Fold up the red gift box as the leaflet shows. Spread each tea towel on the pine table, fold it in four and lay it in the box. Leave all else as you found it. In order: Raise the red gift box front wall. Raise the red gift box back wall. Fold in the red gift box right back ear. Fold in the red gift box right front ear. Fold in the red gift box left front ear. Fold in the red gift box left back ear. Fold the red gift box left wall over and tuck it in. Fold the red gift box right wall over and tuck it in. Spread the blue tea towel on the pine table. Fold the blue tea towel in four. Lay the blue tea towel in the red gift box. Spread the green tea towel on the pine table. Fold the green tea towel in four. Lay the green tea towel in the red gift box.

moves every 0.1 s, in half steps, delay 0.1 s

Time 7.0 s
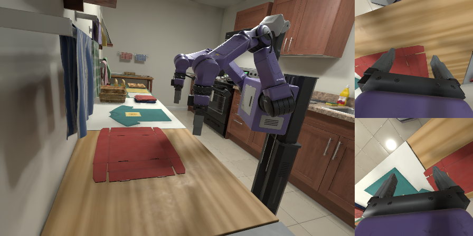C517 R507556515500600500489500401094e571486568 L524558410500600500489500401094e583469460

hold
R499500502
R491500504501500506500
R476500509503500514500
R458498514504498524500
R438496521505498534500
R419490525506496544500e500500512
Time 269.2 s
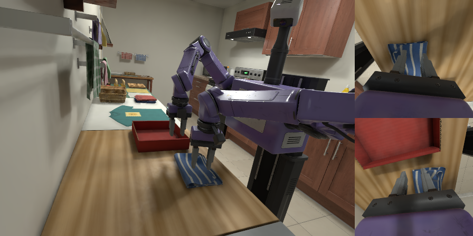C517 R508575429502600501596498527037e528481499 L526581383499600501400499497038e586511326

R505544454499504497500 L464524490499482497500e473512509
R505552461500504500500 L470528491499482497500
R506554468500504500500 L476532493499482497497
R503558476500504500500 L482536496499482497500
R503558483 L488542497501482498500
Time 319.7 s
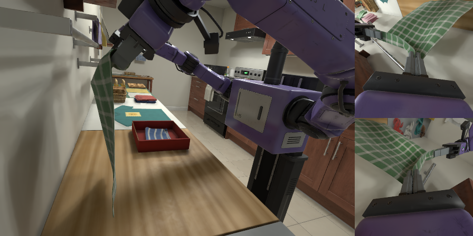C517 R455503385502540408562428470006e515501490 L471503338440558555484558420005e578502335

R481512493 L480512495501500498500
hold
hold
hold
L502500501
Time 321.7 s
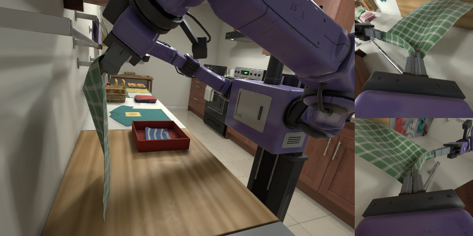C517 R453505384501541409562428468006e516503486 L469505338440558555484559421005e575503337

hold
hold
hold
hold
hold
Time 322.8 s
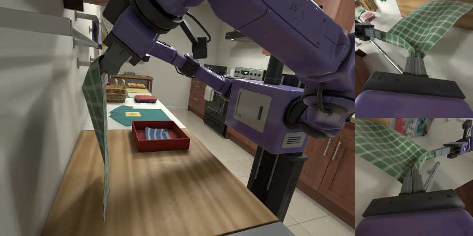C517 R453505384501541409562428468006e516503486 L469505338440558555484559421005e575503337

hold
R497510501503500499500 L497510498
R493522500506502499500 L495522497501500498500
R491538499 L493536496
R496546500507504497500 L497546498500500496500
R511552505506504494500 L512552503501498494500
R530554512505502491500e487494563 L531554510502500489500
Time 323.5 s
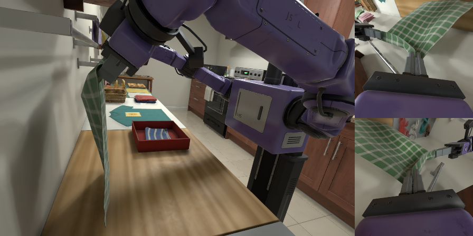C517 R452511384500544410560428465006e515504487 L468511337441559555485559421005e576505335

R548554518504500490500e488492577 L549554516505500489500e561518451
R558552520504500490500e492490577 L558552520505500489500e564520450
R560552521505500489500 L560552521505500489500
R560552521505500489500 L559550518503500488500
R559550522505500489500 L559550518503502488500
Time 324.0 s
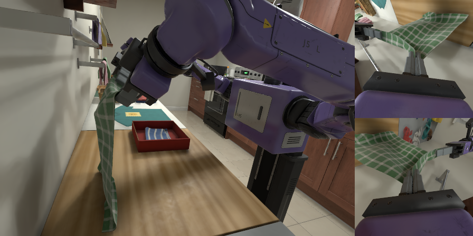C517 R461522387502546411555425462006e513502502 L478522340445562556490562422005e589508325

R559548522505498489500 L559548518503502488500
R559548522505498489500 L560550521505502489500
R560548521505498489500 L559550518506500487500
R558550520506500487500 L559550518506500487500
R558552520507500488500 L559550518503500488500
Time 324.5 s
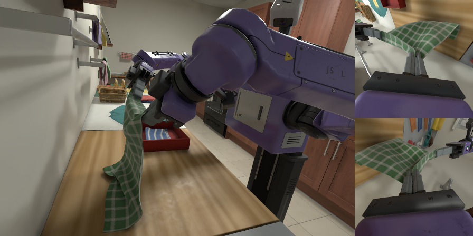C517 R473532391506548413549422460006e514501511 L490532344450564558495565424005e600512320

R557552521507500488500 L558550520503502488500
R557552521506500490500 L558550520503502488500
R557550521506500490500 L557550519503502488500
R558552520506500490500 L557552519505500489500
R558552520507500488500 L557552519505500489500
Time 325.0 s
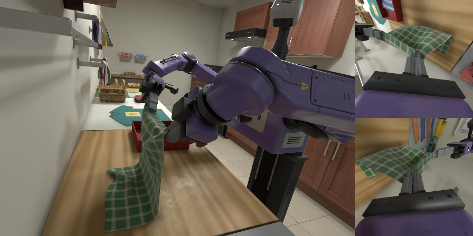C517 R485543395510552415543421457006e515500517 L501543348456567560500567425005e610516317

R557552519507502488500 L557552519505500489500
R557550519508502491500 L558552520504502486500
R556552520508500491500 L557552519504502486500
R557552521506500490500 L558552520503500488500
R557552521507500488500 L557550519505500489500
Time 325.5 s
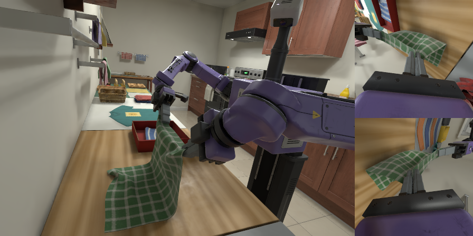C517 R497553399513555417537420452006e516499521 L513554352462569562506569428005e619522316

R558550520507500488500 L557550519505500489500
R558550520509500489500 L558550517505500489500
R558550520508500491500 L559552518503500488500
R557550521510502492500 L559550518503500488500
R557550521510502492500 L560550521503502488500
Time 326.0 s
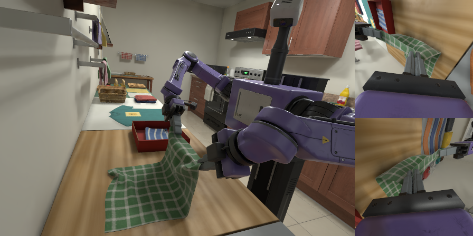C517 R509564403517558420531420448006e517498522 L525564355467570564512570430005e628529316

R560548521512500491500 L560548521505502489500
R560548521512500491500 L560550521505502489500
R560548521511500493500 L561548519504500490500
R560548521511500493500 L559548518502500489500
R560550521511500493500 L559548518502500489500
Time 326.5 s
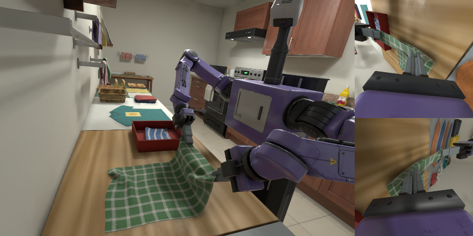C517 R521574407519563425526423442006e518496520 L537574359472570566516571431005e638536318

R557550521512500491500 L557550519503500488500e541518514
R556552520512500491500 L555552517505500489500e542520516
R551554520513500494500 L553554516e541518518
R548556518511500497500 L549554516501502494500
R542552516509500501500 L544552513
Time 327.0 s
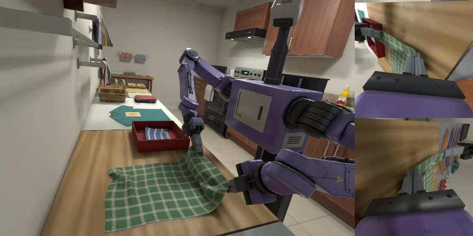C517 R532585411523568430522427436006e517495514 L549585363477570567521571433005e646541322

R535548515509500501500 L536548510
R526538511506500501500 L528540508
R519530507506500501500 L520530505
R511518505 L512518503
hold
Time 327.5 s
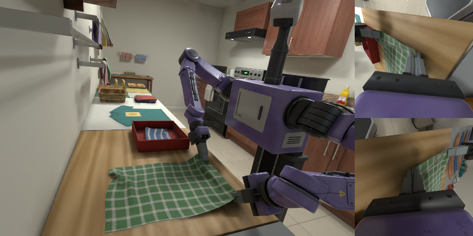C517 R539593413522572434523430432006e517496509 L555594365478571567522571433005e650543324

hold
hold
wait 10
R503500502 L504500500
R507500504 L508500502
R511502505 L512500503
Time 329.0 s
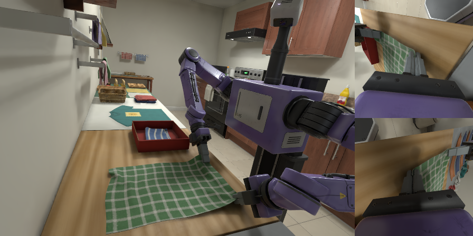C517 R539594414522572434523431432006e517495508 L556594365478571567522571433005e651543325

R513500506 L512500503
R513500506 L512500503
R510500506 L512500503
hold
hold
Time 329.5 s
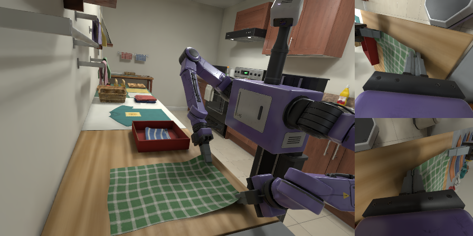C517 R542594414522572434523431432006e517495508 L558594366478571567522571433005e654544326

L503500499500500500500
hold
hold
L500500500
R500498500500500500503 L500500500500500500510
R500496500 L500498500500500500505
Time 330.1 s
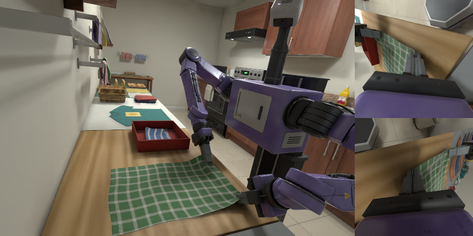C517 R542594415522572434523431432006e517495508 L559594366478571567522571433007e654544326

R501494498500500500509 L499494502500500500503
R501494498 L499492502
R500490504503500502506 L501490494498500499505
R493482524513500506500 L510484473492500498500
R488472539524500510500 L515476457484500495503
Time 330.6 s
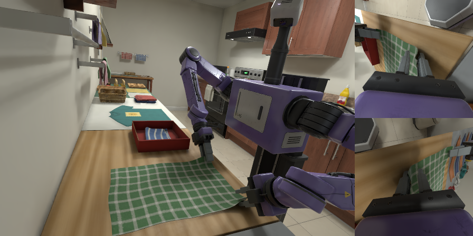C517 R542593415522573435523431431024e519492508 L559593366478571567522570432023e654544327

R486462541530498512500 L518466452480504495500
R489456533529492513503 L512460461477510495500
R488456519522480514500 L501462475478520501500
R484460507515470514500e537468501 L492464486481530505500
R479464499510464514500e515488507 L482468491484534507500
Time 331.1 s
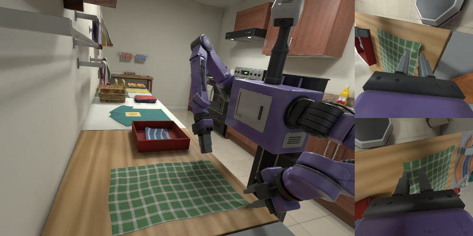C517 R540585421518584450533447422027e533476505 L561586358483580558518560422026e653542326

R479470496507468511500 L481472493486532508500
R483480497505478508500 L484482495491522504500
hold
R498496499
hold
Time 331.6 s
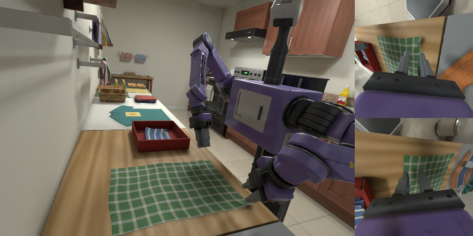C517 R536580421521588457549452427027e533476506 L558582357490584554503554416026e647539322

hold
R496498500501496503500 L497498498499504502500
R490494496502490504503 L492496498495510504503
R484492495503482507500 L486492496492518505500
R479490492504476509500 L480490495490522505500
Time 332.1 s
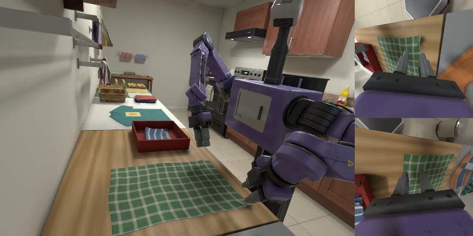C517 R535579420522588459553454429030e533476506 L557581356491585552498552415029e645539321

R475488491505472510500 L475488491487528506500
R470488491506468513500 L470488491486532508500
R469488490508464514500 L469488490484536507500
R467490489508464514503 L466488491483536508503
R465492488508462514500 L463490491483536508500
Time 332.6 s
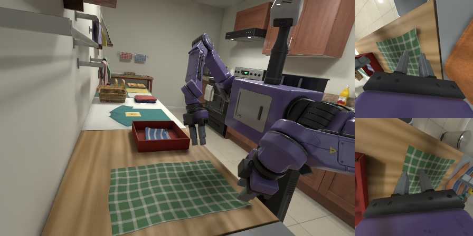C517 R529577418522592467572462442033e531478503 L551579354498589545476543413032e635533318

R465494488506464513500 L463492491485536509500
R465496488506462513500 L465496492483538508500
R465498488506464513500 L465498492483538508500
R463500487508464514500 L462500493483536508500
R462500486508464514503 L460500492485536509503
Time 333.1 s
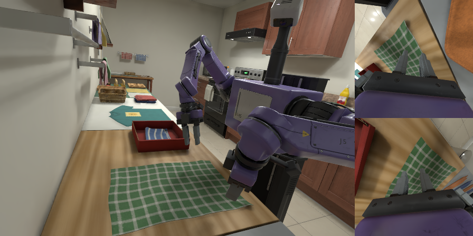C517 R522576416520595478588472462033e529481498 L544578353503594534451531418032e624527316

R462502486508462514500 L459502494485536509500
R460504485508462514500 L457504497485536509500
R458508484505462515500 L453506499483536508500
R457512483505464515500 L451508500483536508500
R457514483505464515500 L450510502483536508500
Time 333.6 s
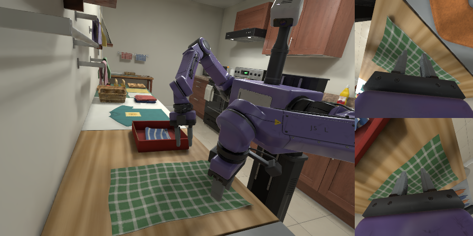C517 R514577412515598487598483486036e526485491 L535579352505597522430519431035e612523316

R458516481508464514500 L451512503483536508500
R458518481508464514500 L451514503483536508500
R459520482508464514500 L452516501485536509503
R461524483508462514500 L455520500485536509500
R463524487507462516503e489530472 L458520500485536509500
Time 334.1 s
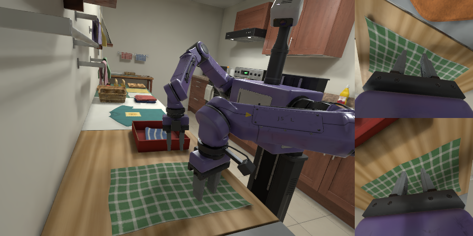C517 R505581409508600495599493511036e524490483 L525582352504599510414508450038e601520318

R469528490505464515500 L463522499483536508500
R473530490506468513500 L469526497485534509500
R476540493504478509500 L474536496489524507500
R483548494 L482548496e479522504
R486552496 L488554497e486526501
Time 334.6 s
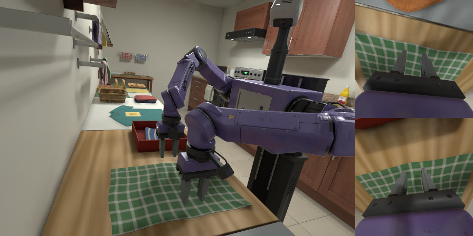C517 R500588407501600500595499530039e522496478 L518589351500600500405500468038e595521320

R492552498 L492554498
R496542500 L496544500
R500532500 L498534499
R500520500
L502510501
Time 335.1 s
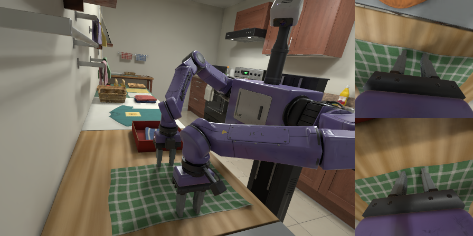C517 R498597406500600500595500531039e521501476 L517597351500600500405500469038e593525320

R500502500500498500497
R500502500500498500496
L500504500
R500502500500500500503
hold
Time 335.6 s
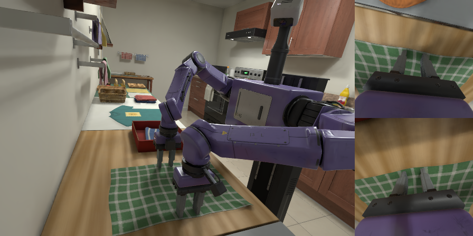C517 R498597406500600500595500531038e521501476 L517597351499600500405499469038e593525320

hold
R500502500500500500494 L500504500501500498494
hold
hold
L500504500500500500500
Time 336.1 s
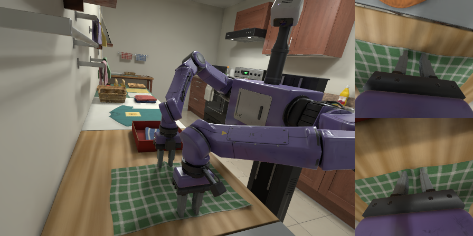C517 R498597406500600500595500531032e521501476 L517597351500600500405500469032e593525320

R500502500500500500495 L500504500500500500494
hold
hold
R500502500500500500494 L500504500500500500495
hold
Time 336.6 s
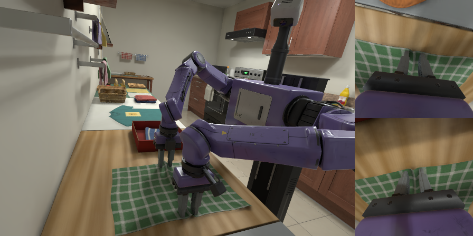C517 R498597406500600500595500531021e521500476 L517597351500600500405500469022e593525320

hold
hold
R500502500501500498495 L500504500500500500494
hold
hold
hold
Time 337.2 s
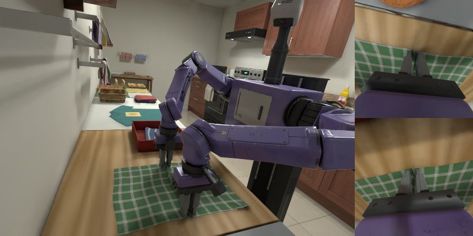C517 R498597407500600500595500531016e521501476 L517597351500600500405500469016e593525320

hold
R500502500500500500494 L500504500500500500495
hold
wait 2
R500502500500500500497 L500504500501500498497
L500504500501500498504
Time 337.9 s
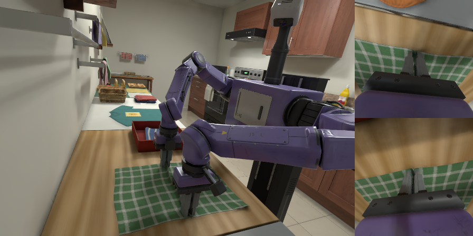C517 R498597407500600500595500531004e521501476 L517597351500600500405499469006e593525320

R500502500500500500504
hold
R500502500500500500495 L500504500500500500490
hold
hold
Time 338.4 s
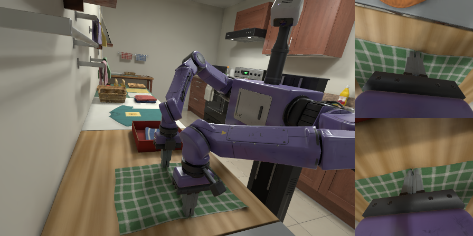C517 R499597407500600500595500531002e521500476 L517597351500600500405500469002e593525320

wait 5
R500494500 L500494500
R500484500 L500484500
R498468499 L500470500
R501456498 L502456501
R500444500 L502442501
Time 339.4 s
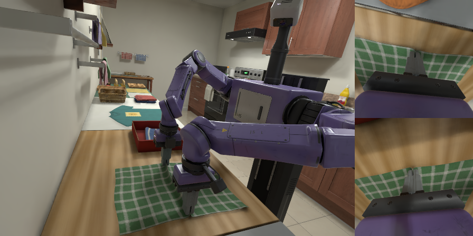C517 R498593406500600500595500531002e521498477 L517593351500600500405500469002e594523320

R500438500 L503436499
R500432500 L500430500
R500430500e508476517 L500430500e506480501
R502430501500502500500 L500428500500502500500
R502430501501504498500 L498428499500504500500
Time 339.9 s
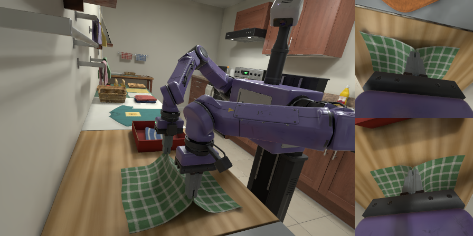C517 R498579406500600500595500531002e524493480 L517580351500600500405500469002e595519320

R503426499501506498500 L497426498500506500500
R503424499500506500500 L495424497501506498500
R506424499500508500500 L493424496501508498500
R507426500500508500500 L491426495500508500500
R509432501500508500500 L490432494500508500500e492480509
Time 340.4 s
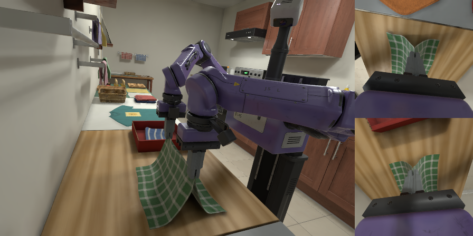C517 R499564406500600500596500526002e528487482 L516564350500600500404500473002e595513322

R512438500500510500500 L488438493500510500500
R515446498501516498500 L485444493500518500500
R518452497501526498500 L479450492500526500500
R526456495500532500500 L473456490500532500500
R535458493500536500500 L469460490500536500500
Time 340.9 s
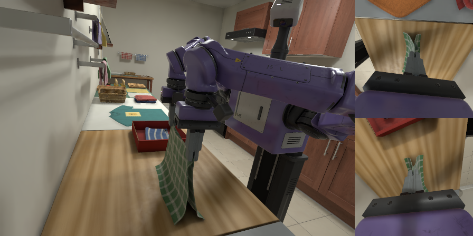C517 R503553406500600500599500514002e533481483 L513553349500600501401500486002e592509324

R541462490500536500500 L464462490499536502500
R548466487500538500500e533476492 L462466489499538502500
R549472485500538500500e533476492 L461470488499538502500
R549476485501538498500 L463476487498538499500
R547484484499536497500 L469484490498536499500
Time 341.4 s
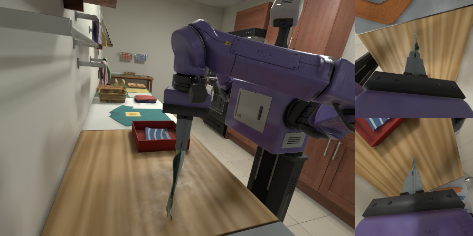C517 R512546403500600500599500487002e540476481 L505546346500600500401500513002e585507328

R547490484499536494500 L475490491498536496500
R545494483495536492500 L479494496494536494500e468506518
R547496482495536490500 L481496500494536491500
R545496481493536489500 L481496505492534490500
R544496478493534489500 L481496507493534489500
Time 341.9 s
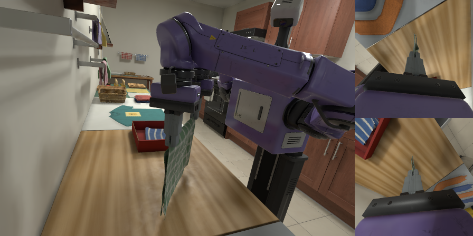C517 R521544400505600497592495462002e545474479 L501544345505600497407505538002e579508332

R544496478491534488500 L481498512493534489500
R544498478491534488500 L482498515493534489500
R544498478491534488500 L482498517493534489500
R542498477493534489500 L481498519491536488500
R542498474493536489500 L483498520491536488500
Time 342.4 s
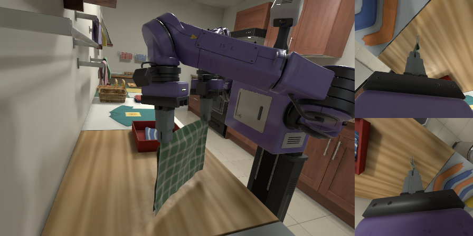C517 R530544395511599489580485442002e549472479 L497544348512599490420515558002e571506338

R542498474493536489500 L485498521492536490500
R539498475491534488500 L487498520492534490500
R537500474490534486500 L491498523490534489500
R535500474487532487500e499494509 L493500524487532490500e481482531
R533502473486532489500e492496514 L493502524485532491500e486478531
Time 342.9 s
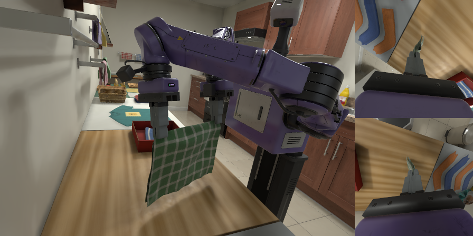C517 R538544389516597480562475425002e552470479 L494544352516597480438525574002e566505344

R531502472483532490500e492496516 L494504525483532490500
R530504471482532491500 L495506523483532490500
R530506471482532491500 L497506524483532490500
R527510472482530491500 L499508525482530491500e490486524
R526510474483528490500 L500508526484528492500
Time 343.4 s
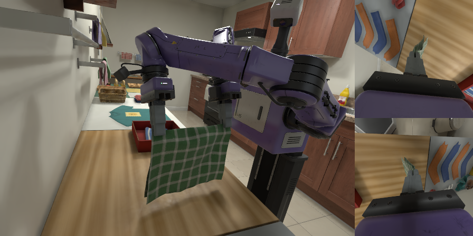C517 R544545384516592465542462418003e553469481 L493545357516592465458538582002e563503349

R519508477485524491500 L500508523485526493500
R516506482488520493500 L499508521490520494500
R511506486491516495500 L501506514491516495500
hold
hold
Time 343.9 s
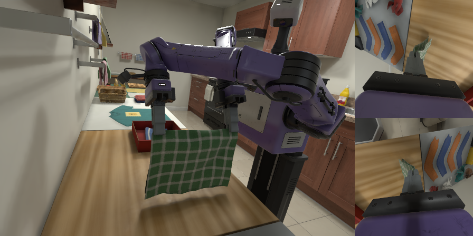C517 R548546380515588456528453416003e555468481 L493546361514589456472547584002e562502352

hold
hold
hold
hold
hold
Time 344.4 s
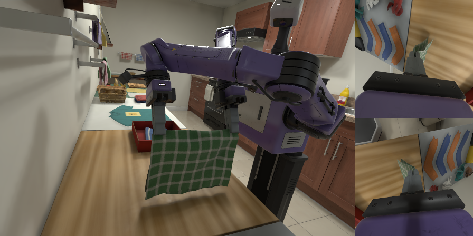C517 R548546380515588456528453416003e555468481 L493546361514588456472547584002e562501352

hold
hold
hold
hold
hold
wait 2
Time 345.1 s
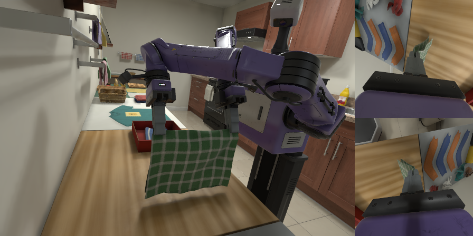C517 R548546380515588456528453416003e555468481 L493546361514588456472547584002e562501352

hold
R501506503 L498506503
R500516504 L499516506
R498526511 L495526511
R495532516 L495532516
R491536525 L491536525
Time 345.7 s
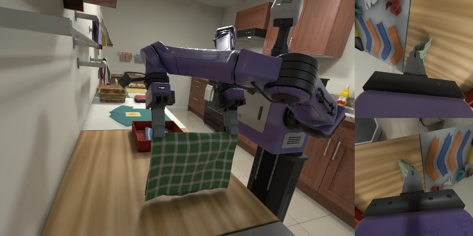C517 R547550381515588456528453416003e554468481 L493550363515588456472547584002e561503352

R488540535 L491538534
R486540541 L486540541
R486538545502500501500 L486540545502500501500
R486536545 L485538547
R485534547503500502500 L485536547504500500500
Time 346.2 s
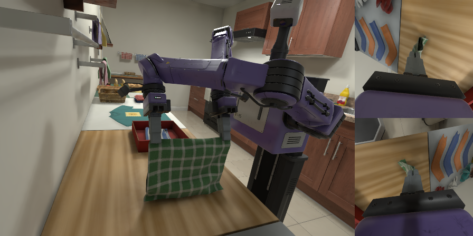C517 R545558389515588456528453416003e551468485 L490558371515589456472546584002e557507357

R485534547 L485534547e476526527
R485534547503500502500 L485534547503500502500
R485536547504500500500 L484534549503502502500
R485536547504500500500 L485534547505502503500
R485536547 L486536545506500501500
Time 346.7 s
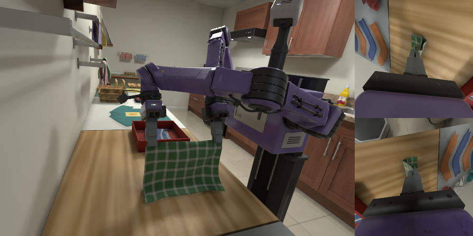C517 R542565398514590458528456415003e548468489 L487565380514590458472544585002e552511362

R486536545503500502500 L486538545506500501500
R486538545 L484538544508500502500
R487538544 L486538545
R487538544503500499500 L487538544508500502500
R487538544503502499500 L486538545508500502500
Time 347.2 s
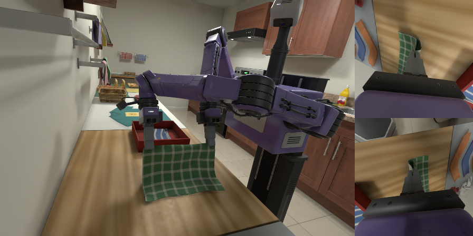C517 R539573408514590459529457414003e545469493 L484573389513592462471540587002e549516368

R487540544504502500500 L485540543508500502500e488532523
R485542543 L485540543507502504500e489532521
R486542541503500502500 L486542541507502504500e489532521
R486540541 L486540541508500502500e491530525
R486540541 L486542541510500504500
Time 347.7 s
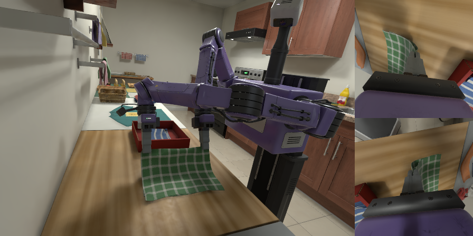C517 R536581416513591461529459413003e542471494 L481581398511594467471535589002e547522373

R488542542502500501500 L486544541510500504500
R488544542 L486544541510500504500
R489544538504500500500 L488544539510500504500
R490540536 L490540536510500504500
R489536529504500500500 L491536530510502504500
